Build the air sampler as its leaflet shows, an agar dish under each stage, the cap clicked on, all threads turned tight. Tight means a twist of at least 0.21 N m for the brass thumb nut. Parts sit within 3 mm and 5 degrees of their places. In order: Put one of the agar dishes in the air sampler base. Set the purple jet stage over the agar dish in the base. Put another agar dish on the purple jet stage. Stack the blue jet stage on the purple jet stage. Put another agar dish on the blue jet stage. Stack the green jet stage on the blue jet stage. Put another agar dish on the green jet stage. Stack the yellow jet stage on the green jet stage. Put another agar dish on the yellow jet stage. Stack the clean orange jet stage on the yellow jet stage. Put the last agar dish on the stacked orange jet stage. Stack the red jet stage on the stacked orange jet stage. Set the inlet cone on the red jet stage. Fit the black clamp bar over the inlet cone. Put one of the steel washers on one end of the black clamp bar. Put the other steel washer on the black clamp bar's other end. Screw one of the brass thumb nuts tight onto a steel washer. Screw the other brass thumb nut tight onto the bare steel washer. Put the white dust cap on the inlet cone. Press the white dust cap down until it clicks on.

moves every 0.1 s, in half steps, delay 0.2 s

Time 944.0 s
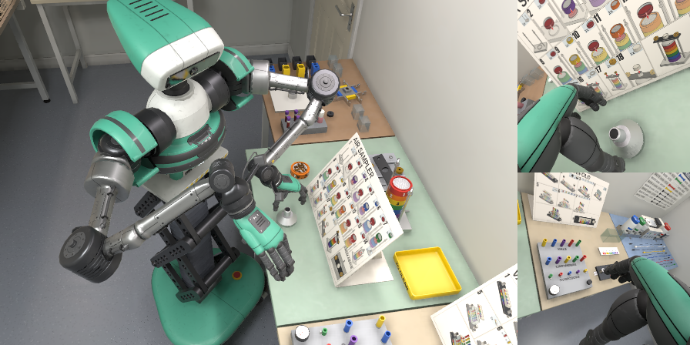C546 R508696375499600501580501440096t515488623i521606624m504606625r487607622l472604602e417688369 L531774475500600500408500461082t515502624i524405625m506405625r490459566l479461559e554691525

L500504502t500491500i500509500m500508500
L501506504t500488500i500512500m500512500
L499506504t500488500i500512500m500512500
L499506504t500489500i500512500m500512500
L499506504t500490500i500505500m500505500
L501506504t500497500i500505500m500505500
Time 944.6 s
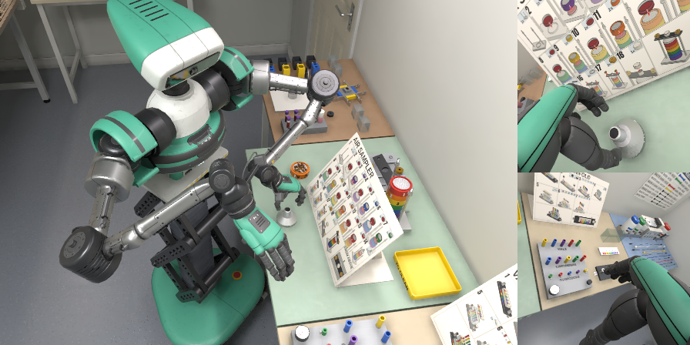C546 R508696375499600501580501440096t515488623i521606624m504606625r487607622l472604602e417688369 L531775476500600500408500461055t515489624i523419625m506418625r490459566l479461559e554692526

L501506504t500498500m500503500
L499512504i500502500
L499522504t501493499i500504499m500504499r500500498l500500499
L498530502t500499500i500501500m500501500r500500501l500500501
L500532500i500499500r500500501l500500501
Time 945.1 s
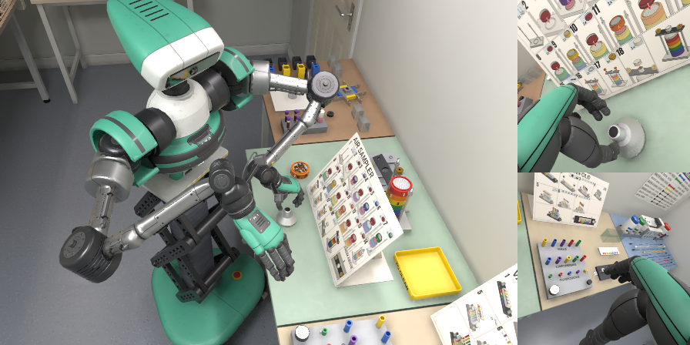C546 R508696375499600501580501440096t515488623i521606624m504606625r487607622l472604602e417688369 L531778477500600500408500461042t515482624i523426625m506425625r490459566l479461559e554693526

L500526500t500502500
L500518500i500499500m500499500
hold
hold
hold
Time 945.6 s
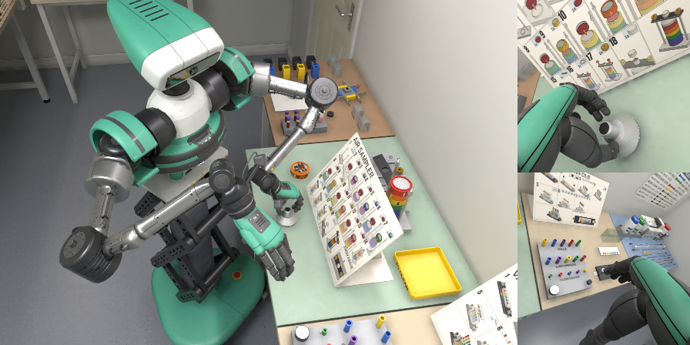C546 R508696375499600501580501440096t515488623i521606624m504606625r487607622l472604602e417688369 L531785477500600500408500461040t515481624i523426625m506426625r490459566l478461560e553697525

L500500500
Lt500498500i500502500m500503500
Lt500495500i500504500m500505500
Li500504500m500505500
Lt500496500i500504500m500505500
Lt500497500i500504500m500505500
Lt500497500i500504500m500505500
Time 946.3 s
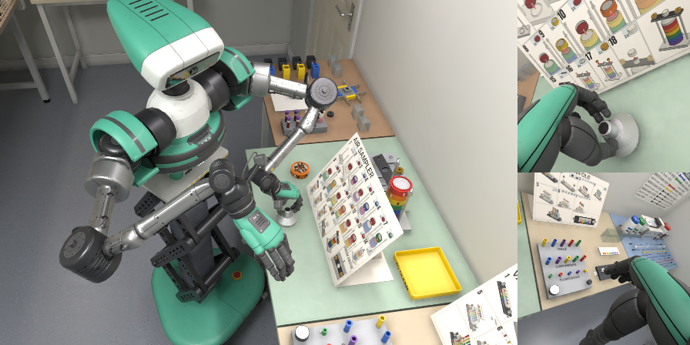C546 R508696375499600501580501440096t515488623i521606624m504606625r487607622l472604602e417688369 L531785477500600500408500461032t515476624i523429625m506431625r490459566l478461560e553697525

Lt500497500i500504500m500505500
Lt500497500i500504500m500505500
Lt500496500i500504500m500505500
Lt500499500i500504500m500505500
Lt499501500i500504500m500500499
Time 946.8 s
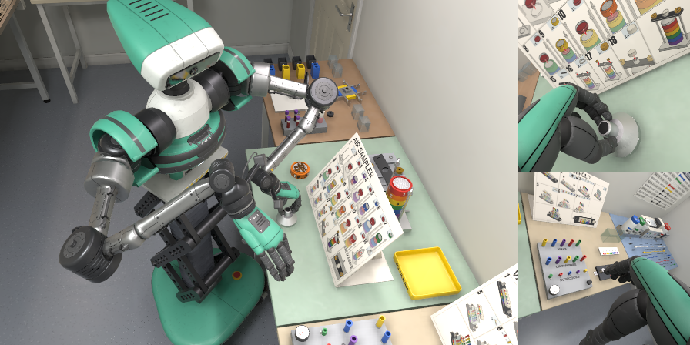C546 R508696375499600501580501440096t515488623i521606624m504606625r487607622l472604602e417688369 L531785477500600500408500461022t515473624i523435625m506438625r490459566l478461560e553697525

Li500505500m500499499
Lt500497500i500501500m500502499
Lt501491498i500501499m500505499r500500498l501500499
L498496500t501490498i499502499m500506499r500500497l501500497
L500476500t501490498i499503499e505480503
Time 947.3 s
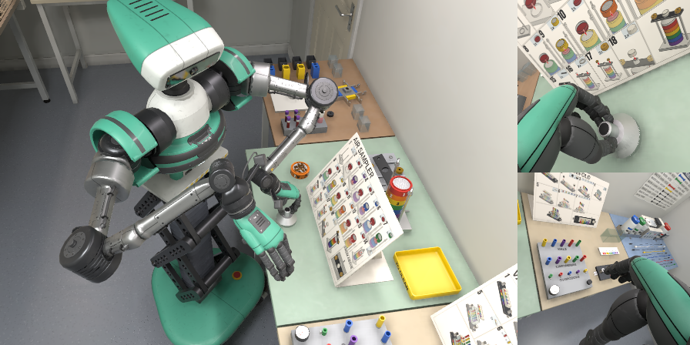C546 R508696375499600501580501440096t515488623i521606624m504606625r487607622l472604602e417688369 L531785477500600500408500461019t515474625i524439626m506440625r490459566l478461560e553697525

L502452500i499504499r500500497l501500497
L504428501r500500497
L508410501m500506497l500500498
L514398502500502500500t500489497i499505498m500507497r500500497l500500498e503444538
L518394501t500488497i499506498l500500498e502438542
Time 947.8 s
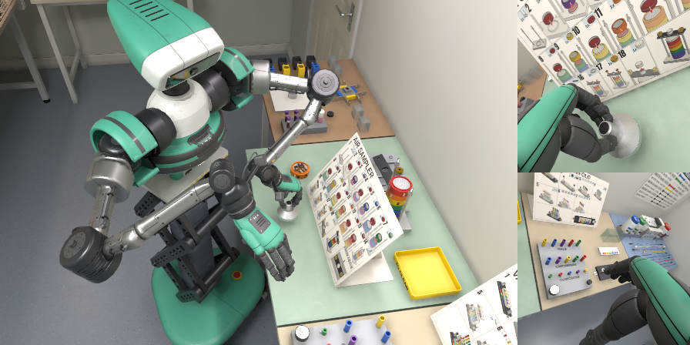C546 R508697375499600501580501440096t515488623i521606624m504606625r487607622l472604602e417688369 L532773477500600500408500461018t516472624i523439625m506440626r490460562l479461556e554692527

L527392502500502500500t501487496m499507497r500499497l500499498e497442547
Re502500500 L535396503500504500500r500499497l500499498e493450551
L545400504502504500500l500499498e487450552
L553404503502504500500t500488497r500499498e483444551
L563410503500506500500e480456555
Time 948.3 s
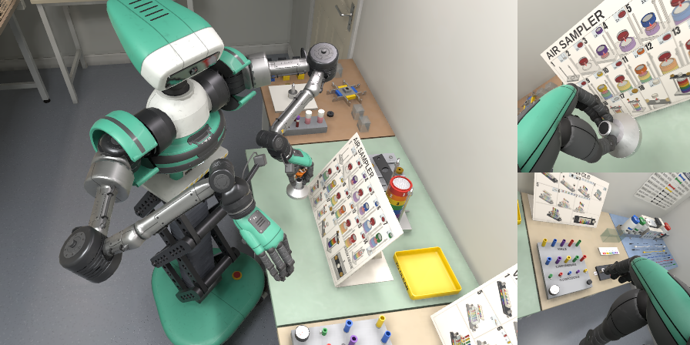C546 R508696375499600501580501440096t515488623i521606624m504606625r487607622l472604602e417688369 L539745478500600500407500464017t516471624i523439625m506440626r490459557l478460552e553677540

L571416504500508500500e480472557
L580426507500508500500r499498499l500499499e481486551
L588434508500508498500e484494543
L594442507500508498500e487498534
L598450506500510500500e490500526
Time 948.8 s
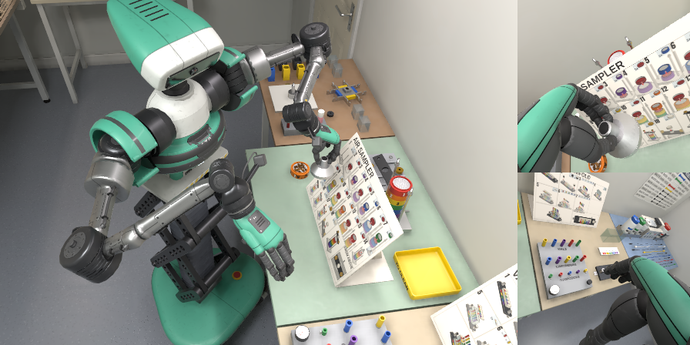C546 R508697376499600501580501440096t515488623i521606624m504606625r487607622l472604602e417689369 L558722479499600500405499469017t516472624i523439625m506441626r490457556l478459551e548667554

L602462508500510500500e493502519
L606468507500510498500
L608476509500510498500
L608482509500510498500
L610488508500512498500
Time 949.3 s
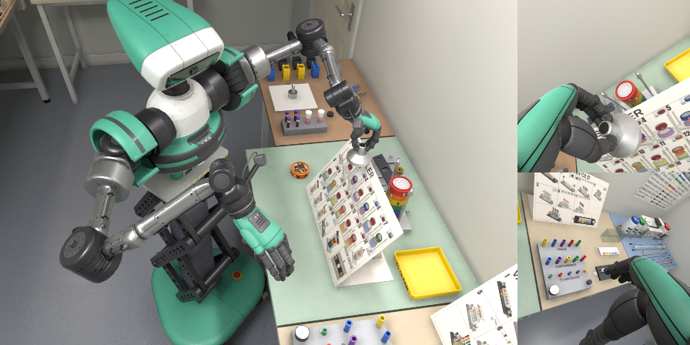C546 R508696375499600501580501440096t515488623i521606624m504606625r487607622l472604602e417689369 L582711482499600500403499477017t516472624i523439625m506441626r489457555l478458550e546667561

L608496507500512498500
L606512507500510498500
L600530506499510496500
L578562505499508496500
L553588503500504498500m500508496
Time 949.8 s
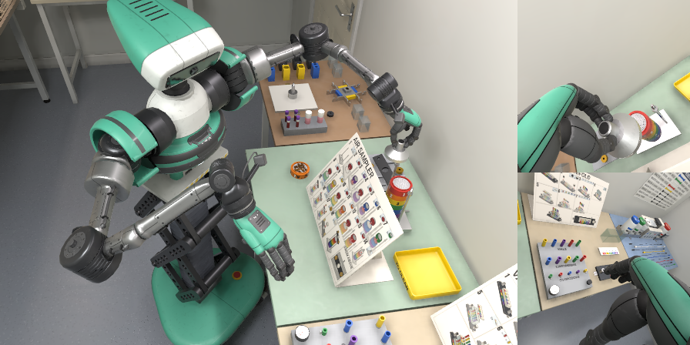C546 R508696375499600501580501440096t515488623i521606624m504606625r487607622l472604602e417689369 L615710485499600500401499488017t516472624i523439625m506441626r489457555l478458550e548669557

L526596500e507524491
L508590499498502498500
L498572498
L496554499
L498528500
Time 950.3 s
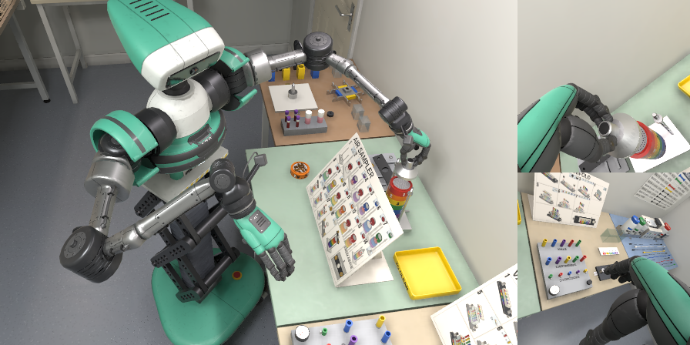C546 R508696375499600501580501440096t515488623i521606624m504606625r487607622l472604602e417688369 L625732486499600500400500491017t516472624i523439625m506441625r489457555l478458550e550675553

hold
hold
hold
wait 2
L498498500
hold
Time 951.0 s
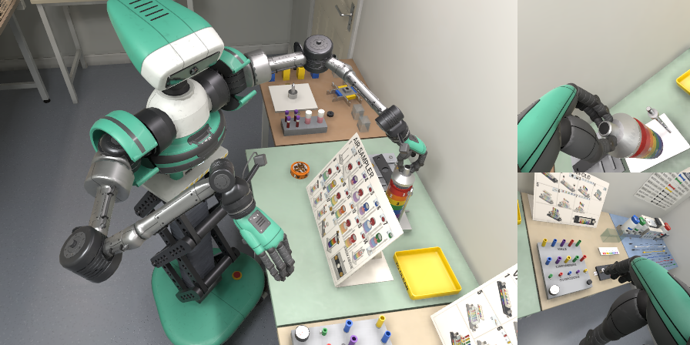C546 R508696375499600501580501440096t515488623i521606624m504606625r487607622l472604602e417688369 L625738486500600500400500491017t516472624i523439625m506441625r489457555l478458550e551678553

hold
L502504500
L504512497
L502522498
L500526500
L500522500
L498514500
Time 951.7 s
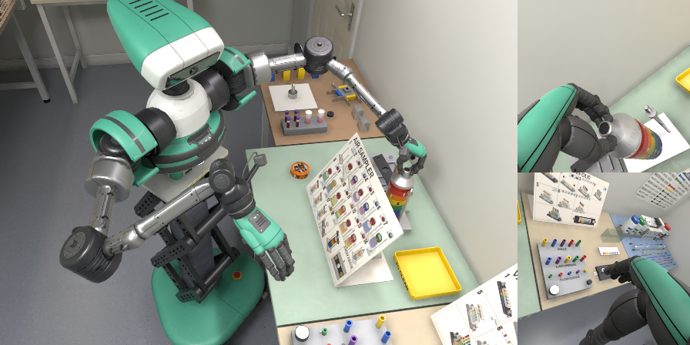C546 R508697375499600501580501440096t515488623i521606624m504606625r487607622l472604602e417688369 L625741485500600500400500491017t516472624i523439625m506441625r489457555l478458550e551679552

hold
hold
hold
hold
Lt499494498i500502499m500504498
Lt500499500i500500501m500501500
